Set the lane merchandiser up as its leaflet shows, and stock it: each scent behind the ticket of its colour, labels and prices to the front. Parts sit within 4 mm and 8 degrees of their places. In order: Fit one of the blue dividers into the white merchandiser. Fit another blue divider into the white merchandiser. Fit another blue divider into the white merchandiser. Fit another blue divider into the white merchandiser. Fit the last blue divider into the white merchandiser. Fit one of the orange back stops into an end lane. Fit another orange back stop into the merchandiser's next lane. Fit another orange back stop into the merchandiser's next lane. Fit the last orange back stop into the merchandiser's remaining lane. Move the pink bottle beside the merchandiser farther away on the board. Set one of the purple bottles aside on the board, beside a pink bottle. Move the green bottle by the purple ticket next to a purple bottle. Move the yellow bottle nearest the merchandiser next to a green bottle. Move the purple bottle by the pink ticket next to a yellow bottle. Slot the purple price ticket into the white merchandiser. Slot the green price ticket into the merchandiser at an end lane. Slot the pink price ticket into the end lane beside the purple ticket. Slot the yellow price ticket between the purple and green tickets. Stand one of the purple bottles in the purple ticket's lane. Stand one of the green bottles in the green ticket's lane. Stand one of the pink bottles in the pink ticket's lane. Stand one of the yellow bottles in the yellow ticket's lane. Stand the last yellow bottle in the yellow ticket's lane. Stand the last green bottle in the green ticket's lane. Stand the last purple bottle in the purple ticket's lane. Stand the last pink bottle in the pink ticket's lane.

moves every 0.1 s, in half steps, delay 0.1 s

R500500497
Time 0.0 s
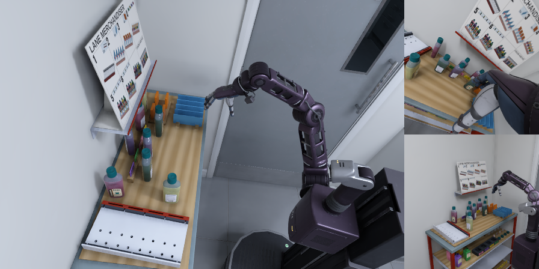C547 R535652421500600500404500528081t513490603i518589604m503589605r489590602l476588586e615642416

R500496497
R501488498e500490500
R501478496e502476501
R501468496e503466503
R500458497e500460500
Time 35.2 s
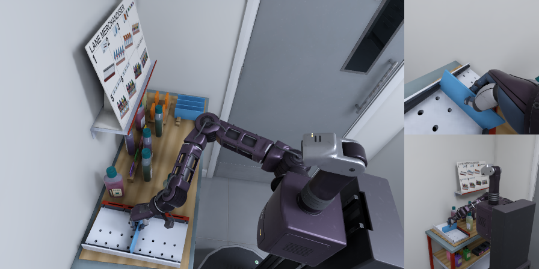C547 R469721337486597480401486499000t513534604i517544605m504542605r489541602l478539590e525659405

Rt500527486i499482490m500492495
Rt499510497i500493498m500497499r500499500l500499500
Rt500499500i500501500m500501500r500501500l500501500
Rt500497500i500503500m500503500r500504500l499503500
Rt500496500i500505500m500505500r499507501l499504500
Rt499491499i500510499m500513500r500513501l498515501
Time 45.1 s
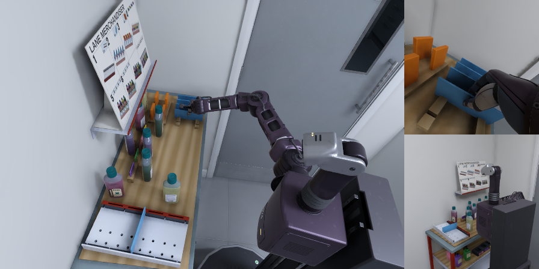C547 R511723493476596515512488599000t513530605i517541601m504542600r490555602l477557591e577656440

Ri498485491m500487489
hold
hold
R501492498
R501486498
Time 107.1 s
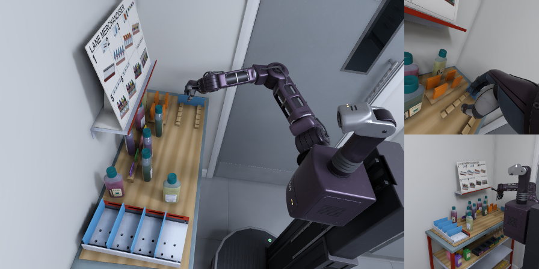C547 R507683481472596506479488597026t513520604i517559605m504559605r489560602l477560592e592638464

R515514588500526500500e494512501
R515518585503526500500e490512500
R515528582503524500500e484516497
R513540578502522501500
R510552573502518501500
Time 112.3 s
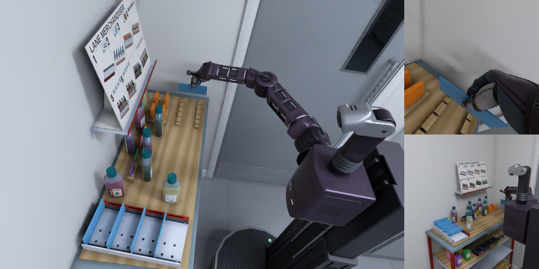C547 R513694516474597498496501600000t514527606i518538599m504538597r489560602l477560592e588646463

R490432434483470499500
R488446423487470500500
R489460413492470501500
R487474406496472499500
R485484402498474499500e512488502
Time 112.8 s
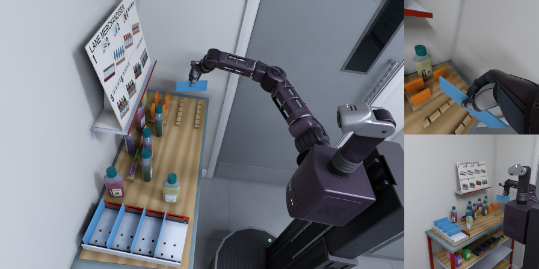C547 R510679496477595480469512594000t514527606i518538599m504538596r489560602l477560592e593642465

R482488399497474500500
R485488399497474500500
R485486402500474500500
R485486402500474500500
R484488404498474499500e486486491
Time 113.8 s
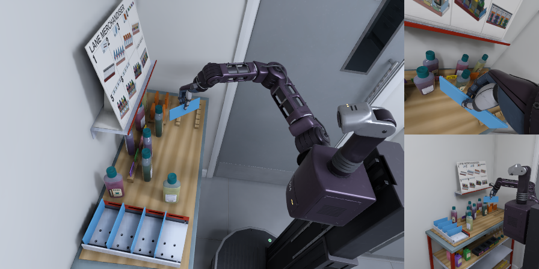C547 R502673444489595472429512570000t514527606i518538599m504537596r489560602l477560592e587635461

R491492401498476499500e470486483
R494494401500476500500e470486480
R498494399500478500500
R500494399500478500500
R502494400500478500500
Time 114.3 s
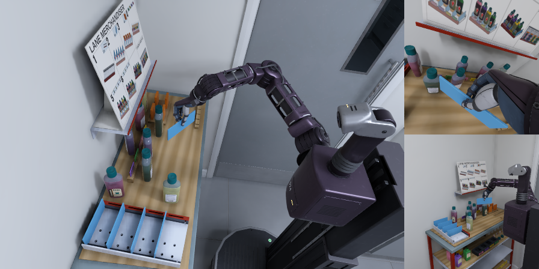C547 R500672418496595470416513553000t514527606i518537599m504537596r489560602l477560592e578631454

R505496400500480500500
R505496400499482502500e466482466
R506496399499482502500e464480462
R508498400498480499500e464482459
R511500402498482499500
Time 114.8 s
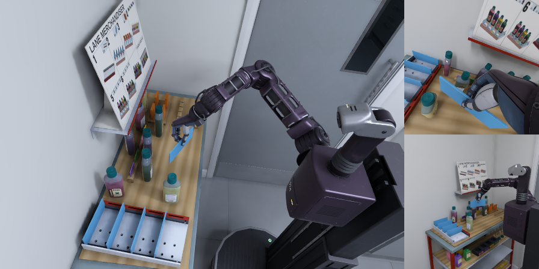C547 R501671392501595470408512537000t514527606i518537599m504537596r489560602l477560592e568627445

R509496404500482500500
R509496404500482500500
R509498404500482500500
R512498404499482502500e467488446
R511502402499482502500e468488442
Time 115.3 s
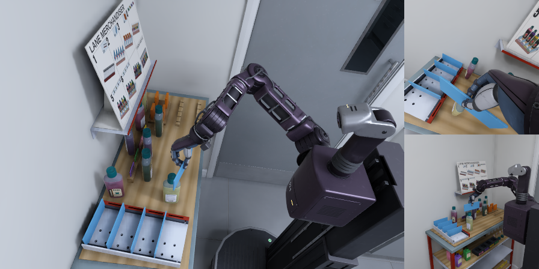C547 R503671366506595470403513521000t514527606i518537599m504537596r489560602l477560592e558624431

R511504402500482500500e467494436
R511516402500484500500e465504435
R510532407500486500500e465512435
R507554420500488500500e468522442
R504570436499492502500
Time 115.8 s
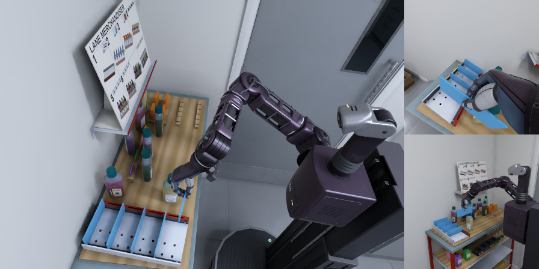C547 R506676341511595472401513506000t514527606i518537599m504537596r489560602l477560592e549625414

R503584456499496502500
R501592470
R501588480
R503578484e484542482
R503564490e489534485
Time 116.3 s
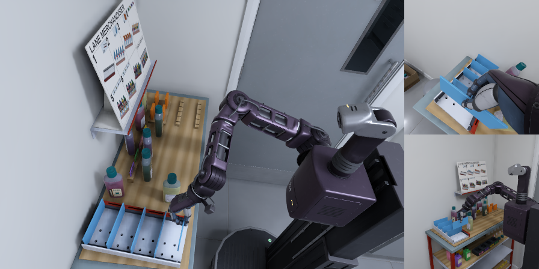C547 R506699332511595472401513503000t514527606i518537599m504537596r489560602l477560592e543638406

R504550493e493528489
R504534495
R503520497
R501508498
hold
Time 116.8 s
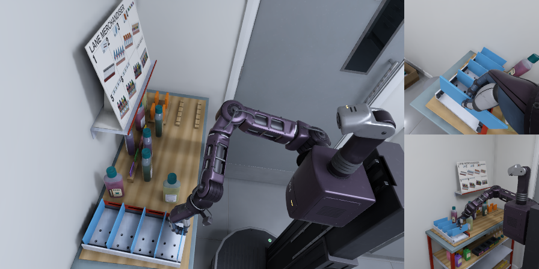C547 R506709331511595472401513503000t514527606i518537599m504537596r489560602l477560592e542643405

hold
hold
R503502500498500499500
R503506500
R504512498496498499500
R506518499493498499500
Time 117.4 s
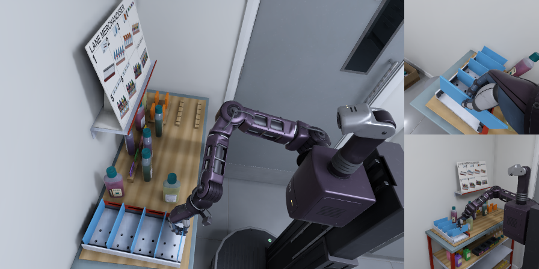C547 R506710331512595471401513503000t514527606i518537599m504537596r489560602l477560592e542644405

R506522499
R504522501
R503516500
R501508498
hold
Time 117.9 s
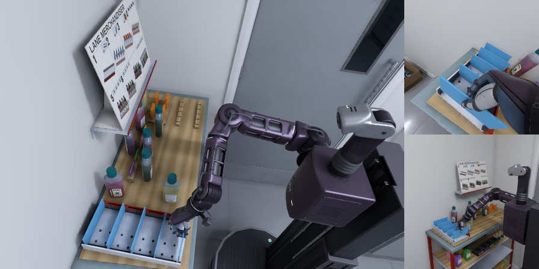C547 R507715331512594468401514502000t514527606i518537599m504537596r489560602l477560592e541648406

hold
hold
R503500497497500500500
R501500496
hold
hold
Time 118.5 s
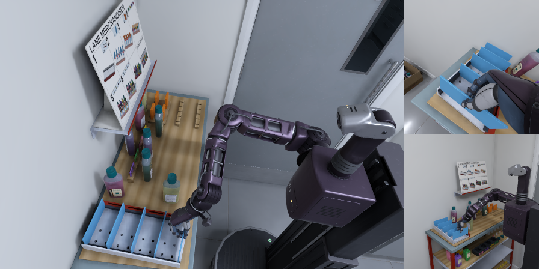C547 R507716330512593467401514502000t514527606i518537599m504537596r489560602l477560592e541649407

hold
R501502498
R501504498
R504504498
R504504498
R501506498
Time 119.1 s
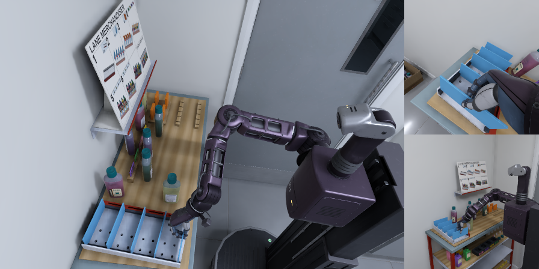C547 R507717330512593467401514502000t514527606i518537599m504537596r489560602l477560592e541650406

hold
R501504498
hold
hold
R500502500500498500500
R500500500
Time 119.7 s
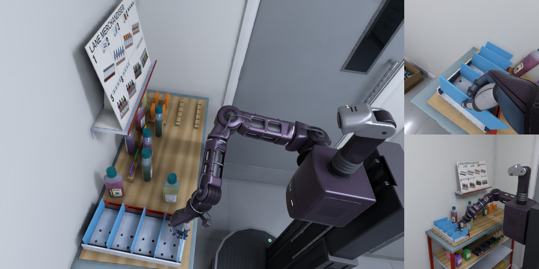C547 R507717330512593467401514502000t514527606i518537599m504537596r489560602l477560592e541650407

hold
hold
hold
R500502500
R501504498
R501506498
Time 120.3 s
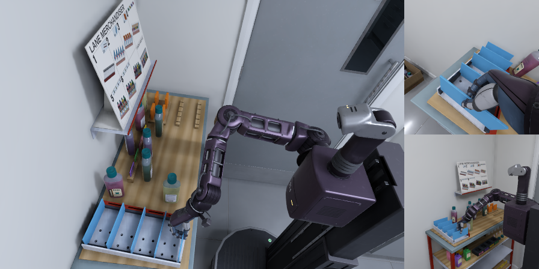C547 R507717330513593467401514501000t515527606i518537599m504537596r489560602l477560592e541650407

hold
hold
R500502500
R500498500
R498496499
R498494499
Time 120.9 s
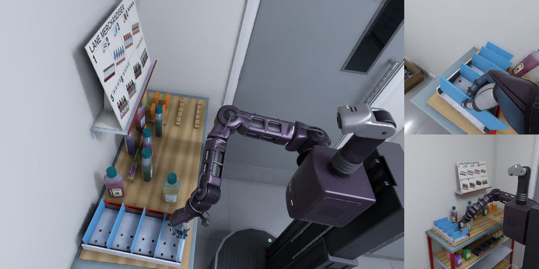C547 R506717331513593467401514501000t514527606i518537599m504537596r489560602l477560592e541650407

R500496497e500492497
R500498497
hold
hold
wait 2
R501500498
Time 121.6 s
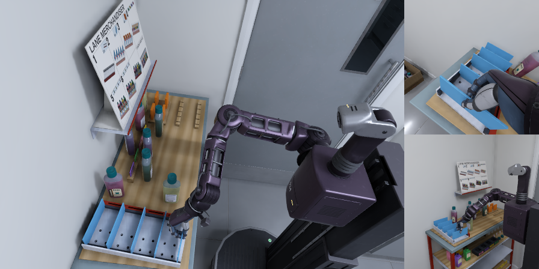C547 R506716330513593467401514501000t514527606i518537599m504537596r489560602l477560592e541649406

R501502498
R501504498
R501506498
R501506498
hold
R503502497
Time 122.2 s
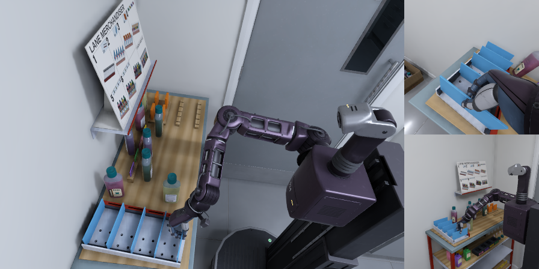C547 R506718330513593467401514501000t514527606i518537599m504537596r489560602l477560592e541650406

hold
hold
hold
R503500500
R503504500499500502500
R501508498
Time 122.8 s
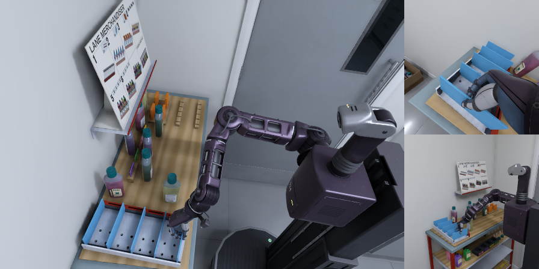C547 R506719330512593466401513501000t514527606i518537599m504537596r489560602l477560592e541651406

R501510498
R501508498
R503506500
hold
hold
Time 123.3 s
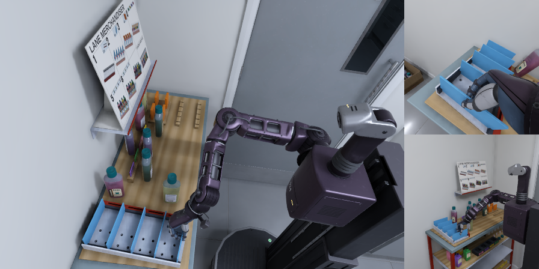C547 R506720331512593466401513501000t515527606i518537599m504537596r489560602l477560592e541652406

hold
R501502498t500512497i500499500m500500501
Rt500501500i500499500m500499500
Rt500498500i500502500m500502500r500502500l500502500
Rt500496500i500503500m500504500r500505500l500505500
Rt499489498i502514503m500510503r500511500l500511500
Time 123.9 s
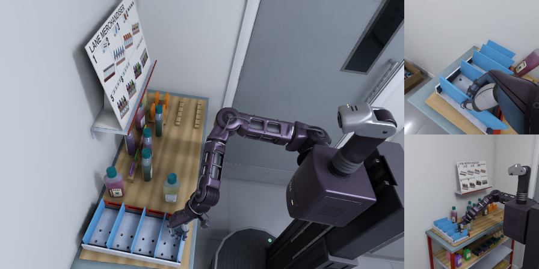C547 R506721331512593466401513501002t515524606i518539599m504538596r489561602l477562592e541653406

Rt498490498i501521505m499516507r500507500l500507500
Rt498495498i500516504m499515507r500501500l500501500
Rt499500499i499508502m500512505r501494500l500494500
Rt499503500i499502502m500507503r501492500l499493500
Rt500502500i499501501
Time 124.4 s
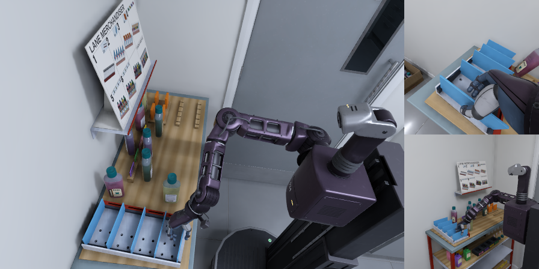C547 R506721331512593466401513501028t513517604i518558605m504557604r490563602l477564592e541653406

Rm500502501r500497500
Ri500501500
Ri500501500
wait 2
R501494498
R501482498e500480500
R501464498e500462500
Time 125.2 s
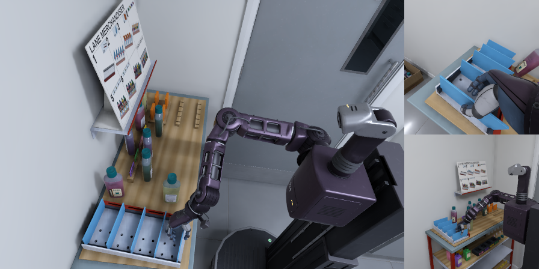C547 R506720331512593466401513501028t513519604i518560605m504559605r490560602l477562592e541651406

R503452497e500450500
R503448497e500450500
R501450498e500450500
R501458498e500456500
R501474498e500472500
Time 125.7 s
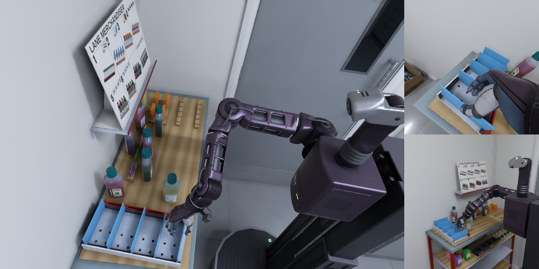C547 R506707330512593466401513501028t513519604i518560605m504559605r490560602l477562592e541638406

hold
hold
hold
Rt500498501i500503501m500501501
Rt500490501i501512502m500508501r500494498l501497499
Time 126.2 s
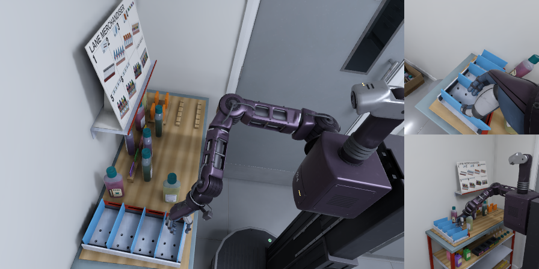C547 R506705330512593466401513501029t513518605i518560605m504559605r490560602l477562592e541637406

Rt500480501i501522501m501518502r501480484l503483493
Rt500475499i502523499m501525500r502474467l506472479
Rt500480498i501517498m502523499r501482461l505474466
Rt500489497i501509497m501514498r501493470l503487468
Rl500498479
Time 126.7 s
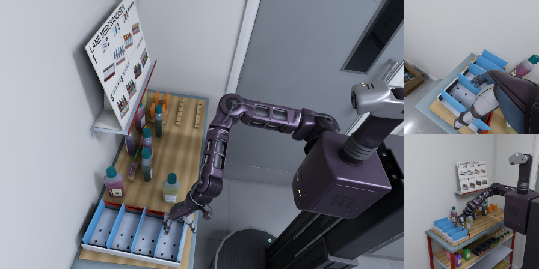C547 R506705330512593466401513501081t513492604i520586605m505588606r491534562l483531560e541637406

Rl500501494
Rr500500498l500500498
Rt500499500l500500498
Rr500500499l500500498
hold
Rl500501499 B504498505
B515492519
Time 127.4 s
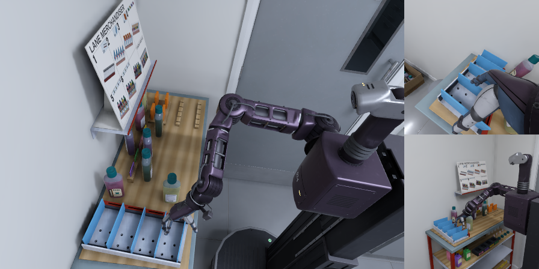C547 R506705330512593466401513500081t513489603i520586605m505590605r492534556l482532551e540637406

B529485535
B540479548
B546476555
B546477555
B539480547
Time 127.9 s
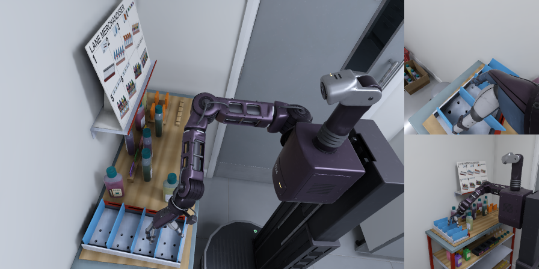C547 R490706323518593469402513483081t513489603i520586605m505590605r492534556l482533550e512637403

B528485535
B514493518
hold
hold
hold
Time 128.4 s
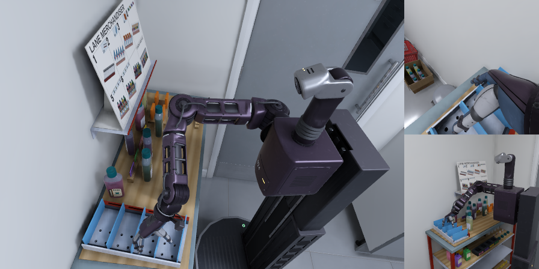C547 R487705318520593470404513476081t513489603i520586605m505590605r492534556l482533550e502637400

hold
hold
hold
hold
hold
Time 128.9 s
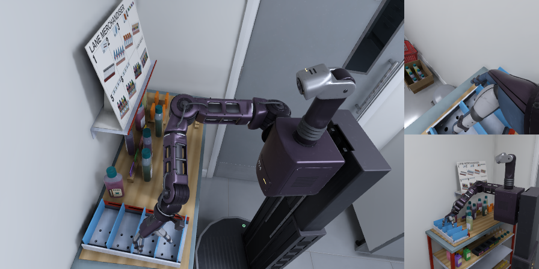C547 R486705318520593470404513476081t513489603i520586605m505590605r492534556l482533550e502637400

hold
hold
hold
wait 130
R503492500t500516501i500489500m500489500
R502484501t500517501i500488500m500488500
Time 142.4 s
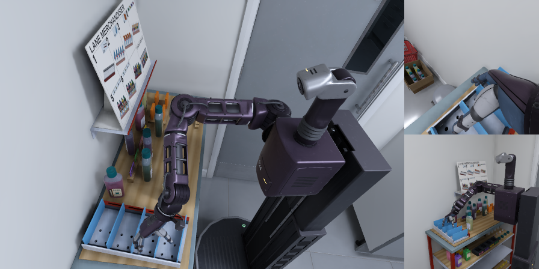C547 R486705318520593470404513476081t513489603i520588605m505589605r492534556l482533550e502636400

R502472501t500515501i500489500m500488500
R502458504t500512500i500489500m500488500
R502444510502496501500t500507500i500488500m500488500
R502434517502492504500t500506500m500488500e506448524
R501440530506484508500t500505500m500495500
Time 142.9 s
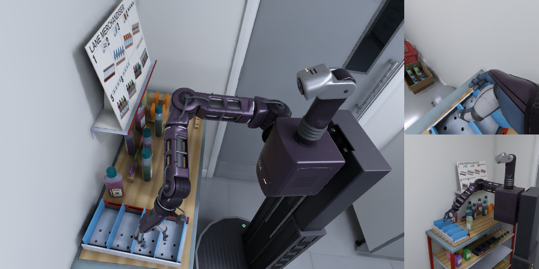C547 R486695320520594471404512475044t513511604i520567605m505569605r492534556l482533550e503628404

R502454541510476510500t500501500i500499500m501500500
R503468544510472513500t500511499i500495500m500496499r500500499l501500499
R501482543510472513500t500501500i500499500m500498500l501500500
R501488543510470513500t501510498i500495499m500493499l500500499
R502488541510470513500t500496500i500502500m500500501l500500501
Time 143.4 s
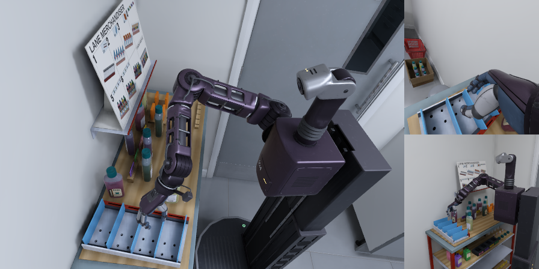C547 R486685331515597482411505455032t513518604i520562605m505563605r492534555l482533550e505620416

R502488541510470513500m500501500
R501490543510472513500r500500501e513478537
R500488541510472513500
R500488541510470513500
R500488544511470515500
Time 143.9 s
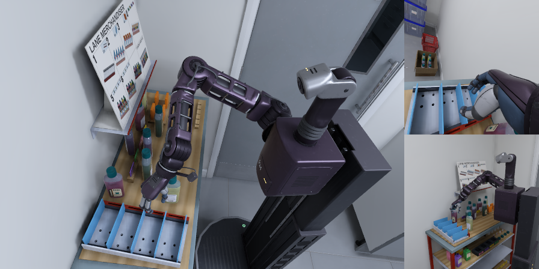C547 R485682343505600493426499432036t513515604i520564605m505563605r492534556l482533550e509615426

R500488550511472515500
R500488562513474513500
R500488575513478513500
R501490587511486512500e542488568
R502492592508494509500e548492574
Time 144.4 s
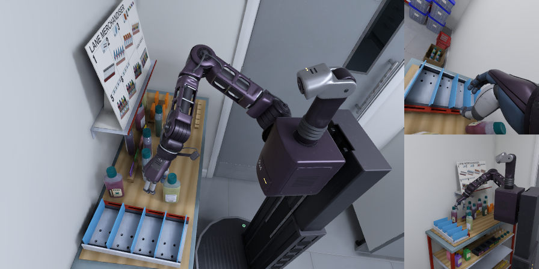C547 R484679361492600504444499417036t513515604i520564605m505563605r492534556l482533551e517612442

R503492591508504506500e551504573
R503494591506510505500e551526579
R502496592503516503500
R500498594503520500500e558538571
R500498594503524500500e560542565
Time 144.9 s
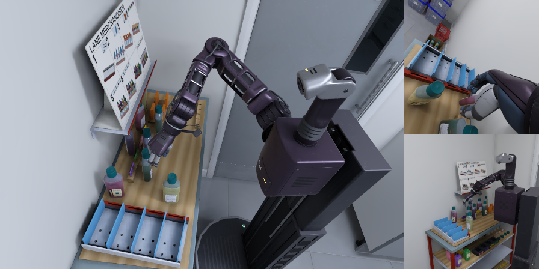C547 R484678387488599508439499421036t513515604i520564605m505563605r492534556l482533551e532618462

R499498592503524500500
R500498591502524501500
R501500589502524501500
R502500592504526501500
R500500591503526500500
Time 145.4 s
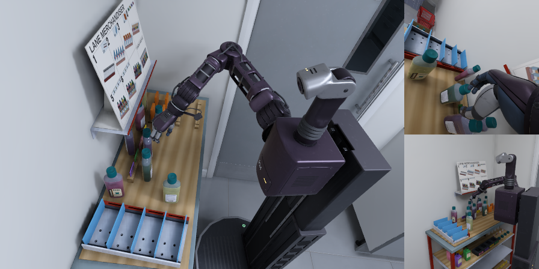C547 R484678412490599512423499437036t513515604i520564605m505563605r492534556l482533551e549628476

R500498591502524501500
R500498591500524500500
R500500591500526500500
R498504590498526499500
R496506590497526500500
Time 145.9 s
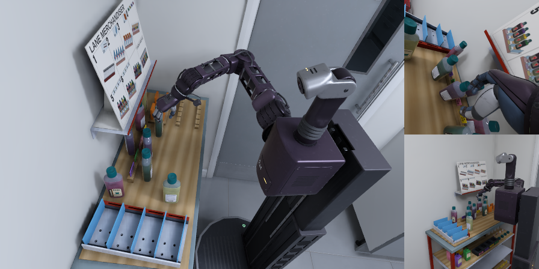C547 R484678438493599513410499456036t513515604i520564605m505563605r492534556l482533551e563638481

R493508590496528499500
R491510589496528499500
R491510589496528499500
R489512592493528499500
R486516592491528498500
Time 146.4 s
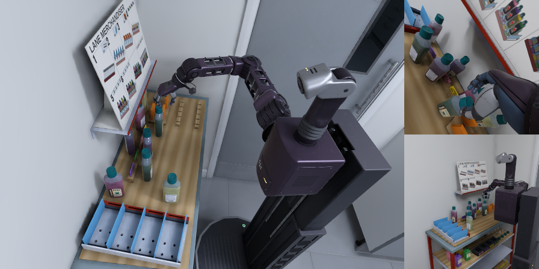C547 R482681462497600509402498480036t513515604i520564605m505563605r492534556l482533551e570643482

R486520589491530498500
R485526584493528499500
R486542574493524499500
R487558559494518501500
R491568536497512500500
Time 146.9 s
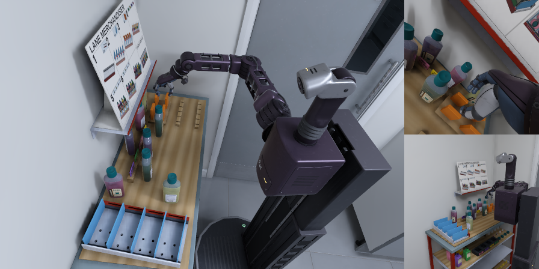C547 R479689485500600501400500504036t513515604i520564605m505563605r492534556l482533551e568642482

R494570516
R497560503
R500546500
R500532497
R500520497
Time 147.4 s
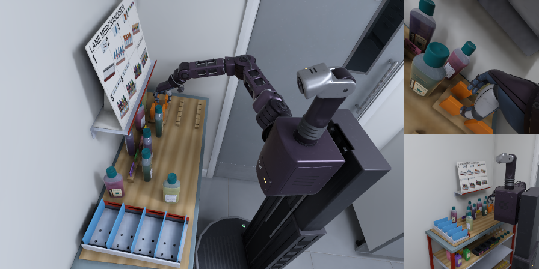C547 R477705489500600500400500508036t513515604i520564605m505563605r492534556l482533551e564642481

hold
R500502497
hold
hold
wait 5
R501502496
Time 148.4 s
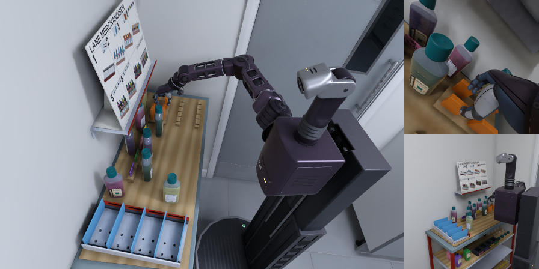C547 R477707489500600500400500508036t513515604i520564605m505563605r492534556l482533551e563642481

R501506496
R503514497
R504522498
R504528498
R503532497
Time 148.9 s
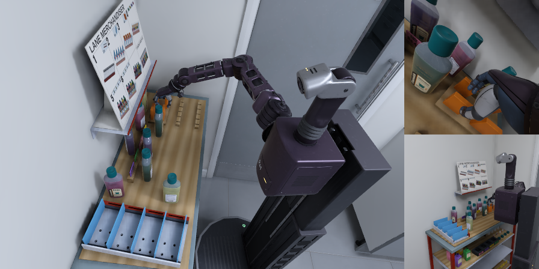C547 R478712489500600500400500508036t513515604i520564605m505563605r492534556l482533551e562642481

R501530498
R501526498
R501518498
R503510497
R501504496
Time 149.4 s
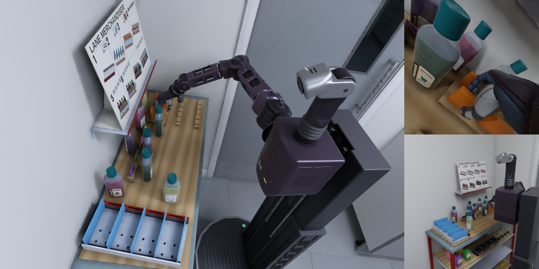C547 R478718489500600500400500508036t513515604i520564605m505563605r492534556l482533551e559643480

hold
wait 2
Rt500505500i500495500m500496500
hold
Rm500496500
Rt500504500i500496500m500496500
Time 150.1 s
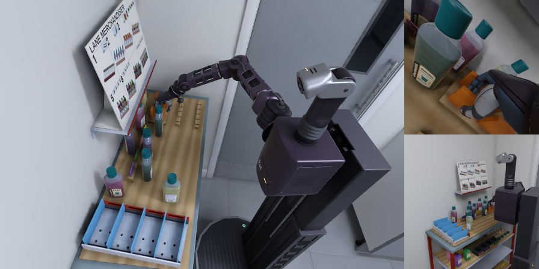C547 R478718489500600500400500508029t513519604i520559605m505560605r492534556l482533551e559643480

Rt500503500i500496500m500496500
Rt500503500i500496500m500496500
Rt500504500i500495500m500496500
Ri500496500m500496500
Rt500504500i500495500m500496500
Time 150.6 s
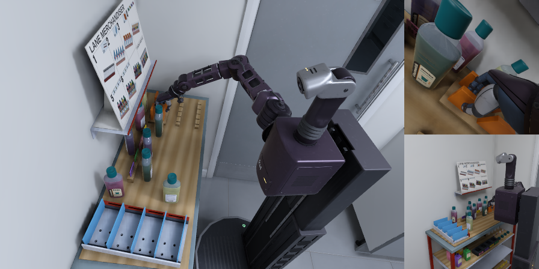C547 R478718489500600500400500508018t513523604i520554605m505554605r492534556l482533551e559643480

Rt500504500i500495500m500496500
Rt500504500i500495500m500495500
Rt500504500i500495500m500495500
Rt500499500i500500499m500495500
Rt500505499i500497499m500498499
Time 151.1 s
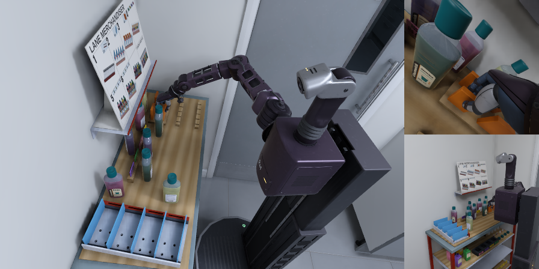C547 R478718489499600500400499508009t513526605i520548606m505548605r492534556l482533551e559643480

Rt501517494i498492497m499494497r500500498l500500498
Rt503528488i497487495m499491494
Rt503529486i497485494m499488493r500500497l501500498
Ri497484493m499487493l501500498
Rr500500498
